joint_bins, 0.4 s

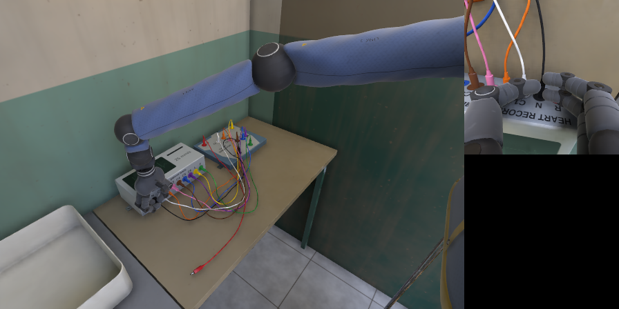R joints 79 -5 -112 41 -69 1 52, 948 82 45, 9 -10 -99, 4 99 -9, 2, tips 0 -13 159, 15 10 159, -15 12 161. Torso joints 928. Base. Camera 309 452 778, 48 -64 -60, -81 -59 -2

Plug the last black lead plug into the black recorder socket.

128 129 128 130 128 127 129 23 128 112 135 128 142 133 128 143 133 128 128 128 128
